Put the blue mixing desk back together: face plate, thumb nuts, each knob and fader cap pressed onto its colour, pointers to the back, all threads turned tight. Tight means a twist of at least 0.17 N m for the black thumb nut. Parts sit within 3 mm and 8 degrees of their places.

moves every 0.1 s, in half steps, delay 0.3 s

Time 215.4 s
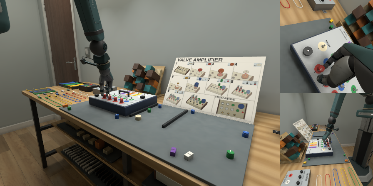C513 R452543437490596472532530590011t515528624i515565625m507544575e438406387

R501480503494500503500
R500482500
hold
R500496500
hold
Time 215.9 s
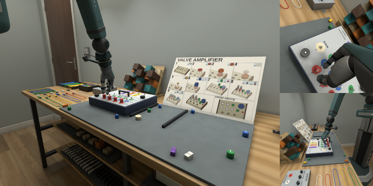C513 R453540438488594468532534588011t515528624i515565625m507544575e438404386

hold
R498500499506500497500t500505500i501495500
R497502498515500495500
R495502497523498493500i501495500
R493502496529498489500t500504500i500495500
R491502495535498488500t500504500i500495500
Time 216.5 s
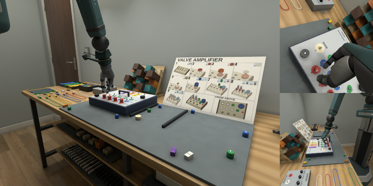C513 R453539438489595470533532589010t515529624i515564625m507544575e438403386

R491504495538500487500t500504500i500495500
R493504496531500490500t500504500i501495500
R495502497523498493500t500504500i501495500
R497504498513498494500t500504500i501495500
R498508499505500499500t500504500
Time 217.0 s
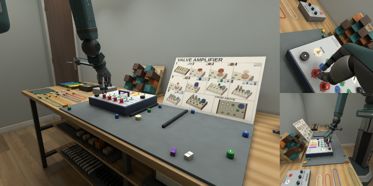C513 R451540438500600500533500594000t515536624i516556626m507544575e437403386

R499510502t500502500
R500512500t500505498i500495498m500500498
R500518500t501507498i501494498m500500497
R502524501t501508498i501493498
R502526501t501509498m500500497
